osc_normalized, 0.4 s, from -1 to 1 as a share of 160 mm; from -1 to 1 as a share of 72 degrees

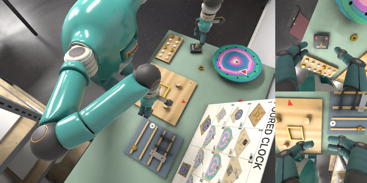R 381 -237 971, 1 1 -100, 0 -100 -1, 33, tips 0 -26 130, 12 23 130, -12 23 130. L 441 204 924, 0 0 -100, 38 -92 0, 72, tips 0 45 145, 12 -44 146, -12 -44 146. Base. Camera 489 -436 1594, -27 33 -90, 88 46 -10

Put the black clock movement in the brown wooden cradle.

[0.000, 0.000, 0.000, 0.000, 0.000, 0.000, 0.48, 0.000, 0.000, 0.000, 0.000, 0.000, 0.000, 0.000, 0.000, 0.000, -0.007, -0.001, -0.231, 0.000, 0.000, 0.000, -0.14, 0.000, 0.000, 0.000, 0.000, 0.000, 0.000, 0.000, 0.000, 0.000, 0.000, 0.000, 0.000]
